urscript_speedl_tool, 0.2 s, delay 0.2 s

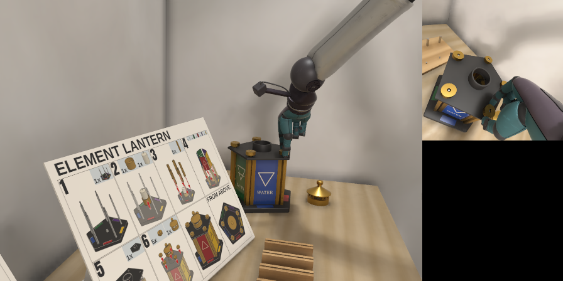R 200 289 993, 0 100 0, 0 0 100, 13, tips 17 27 124, 15 66 125, 7 45 69, -10 42 62, -21 40 56. Base. Camera 1255, 1 26 97, 100 -3 0

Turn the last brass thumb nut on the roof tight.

speedl(in_tool([0.000, 0.000, 0.000, 0.00, 0.00, 0.00]), a=5)
rq_move(238)
set_thumb([-0.050, 0.034, 0.001])
set_index([0.045, -0.032, 0.002])
set_middle([0.000, 0.000, 0.000])
set_ring([0.000, 0.000, 0.000])
set_little([0.000, 0.000, 0.000])
set_base([0.000, 0.000, 0.00])
